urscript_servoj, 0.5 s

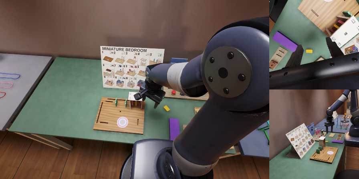R joints -22 17 117 1 46 53, 339 113 208, 0 1 -100, 53 85 1, 62. Torso joints 573. Base. Head 5 55. Camera 12 161 787, 57 5 -82, 10 -100 0
servoj([-0.3756, 0.2936, 2.0389, 0.0114, 0.8039, 0.9234])
rq_move(112)
set_torso([0.573])
set_base([0.000, 0.000, 0.0000])
set_head([0.0952, 0.9636])

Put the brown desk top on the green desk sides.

servoj([0.0966, 0.2837, 2.2291, 0.0011, 0.6252, 0.8061])
set_base([0.000, 0.000, 0.0005])
